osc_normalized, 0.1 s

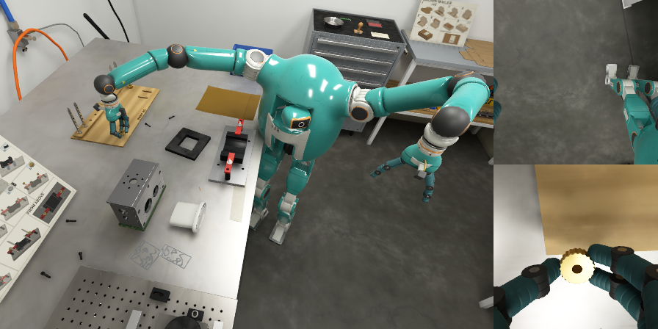R 496 -609 959, 0 0 -100, -93 -37 0, 21, tips 0 -20 145, 12 18 147, -12 18 146. L 353 435 1193, 0 1 -100, 0 -100 -1, 126, tips 0 75 145, 12 -74 147, -12 -74 147. Base. Camera 1030 252 1804, -60 -28 -75, -50 86 8

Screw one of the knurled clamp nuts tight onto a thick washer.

[-0.027, 0.140, 0.025, 0.005, -0.001, 0.012, 0.90, 0.000, 0.000, 0.000, 0.000, 0.000, 0.000, 0.000, 0.000, 0.000, 0.000, 0.000, 0.000, 0.000, 0.000, 0.000, -1.00, 0.000, 0.000, 0.000, 0.000, 0.000, 0.000, 0.000, 0.000, 0.000, 0.000, 0.000, 0.000]
